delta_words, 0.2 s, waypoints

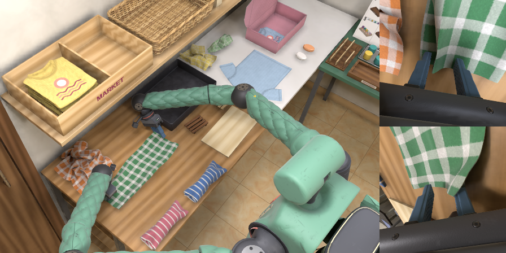R -89 1641 1190, 48 81 -34, -65 59 48, 31. L -329 1650 852, -8 99 6, 80 10 -59, 36. Base. Camera 2474, 3 80 61, 100 -4 0

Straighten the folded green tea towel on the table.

R right 0 tipaway 0 L left 1 away 1 B500500500
